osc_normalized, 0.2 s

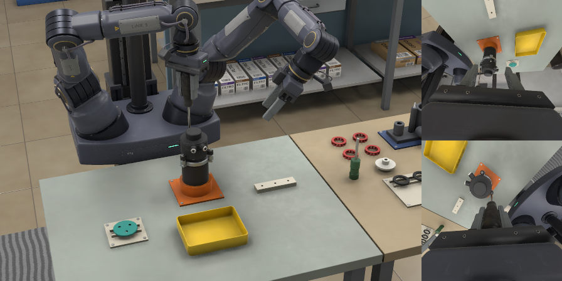R 362 67 291, 0 0 -100, -76 -65 0, 29. L 485 251 270, -20 -54 -82, 94 -34 0, 61. Base. Camera 1968 -352 1146, -82 24 -52, 30 95 -2

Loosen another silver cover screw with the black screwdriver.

[0.004, -0.001, 0.000, -0.001, 0.001, -0.639, 0.66, 0.000, 0.000, 0.000, 0.000, 0.000, 0.000, -0.10, 0.000, 0.000, 0.000]
